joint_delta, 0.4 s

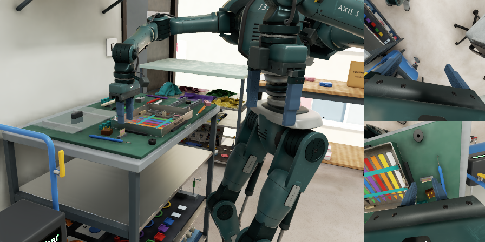R joints 84 16 -101 72 -91 77 -80, 525 -64 918, -1 0 -100, 69 73 -1, 39. L joints 18 86 -4 105 90 -105 16, 360 478 1089, 0 0 -100, 0 100 0, 110. Torso joints 458. Base. Camera 725 993 1251, -34 -89 -30, -94 34 4

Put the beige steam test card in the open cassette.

R485496496486492482495500 B500500500
